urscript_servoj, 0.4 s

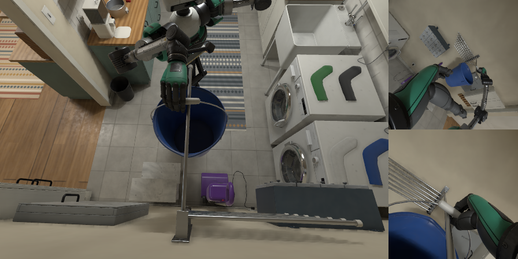R joints 145 57 -107 88 45 -88 58, 508 -470 1610, 47 -46 -75, 52 -54 66, 0, tips 15 43 124, 21 55 125, 4 52 124, -12 49 122, -28 52 109. L joints 95 46 -22 98 -69 84 -75, 318 93 1686, -21 -97 -12, -94 17 29, 96, tips 15 12 123, 21 -106 124, 4 -106 125, -13 -107 122, -28 -104 102. Torso joints 436. Camera 737 -615 2107, -28 23 -93, 68 73 -2
servoj([2.5377, 0.9904, -1.8655, 1.5325, 0.7852, -1.5273, 1.0138]) # right
rq_move(255) # right
set_thumb([0.015, 0.043, 0.124]) # right
set_index([0.021, 0.055, 0.125]) # right
set_middle([0.004, 0.052, 0.124]) # right
set_ring([-0.012, 0.049, 0.122]) # right
set_little([-0.028, 0.052, 0.109]) # right
servoj([1.6664, 0.7983, -0.3907, 1.7128, -1.2029, 1.4632, -1.3175]) # left
rq_move(0) # left
set_thumb([0.015, 0.012, 0.123]) # left
set_index([0.021, -0.106, 0.124]) # left
set_middle([0.004, -0.106, 0.125]) # left
set_ring([-0.013, -0.107, 0.122]) # left
set_little([-0.028, -0.104, 0.102]) # left
set_torso([0.436])

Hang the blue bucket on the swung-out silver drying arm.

rq_move(240) # right
set_thumb([0.015, 0.037, 0.124]) # right
set_index([0.021, 0.061, 0.125]) # right
set_middle([0.004, 0.058, 0.124]) # right
set_ring([-0.012, 0.056, 0.122]) # right
set_little([-0.028, 0.059, 0.109]) # right
